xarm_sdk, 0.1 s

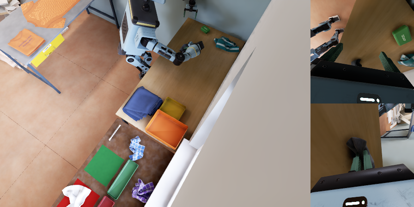R 464 -169 59, -52 49 -70, -50 49 72, 9. L 574 149 180, -9 -23 -97, 93 -38 0, 110. Base. Camera -30 -1452 1725, 4 39 -92, 99 -17 -3
right.set_servo_cartesian([464.3, -169.1, 59.2, 134.3, -0.6, -134.0])
right.set_gripper_position(70)
left.set_servo_cartesian([573.6, 149.2, 179.8, 180.0, 14.2, 67.7])
left.set_gripper_position(850)
base.move(0.0, 0.0, 0.0)

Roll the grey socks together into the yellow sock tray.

right.set_servo_cartesian([470.0, -174.3, 55.6, 130.7, -0.5, -132.5])
right.set_gripper_position(44)
left.set_servo_cartesian([573.8, 149.3, 180.4, 179.9, 14.2, 67.7])
base.move(0.0, -0.1, 0.0)
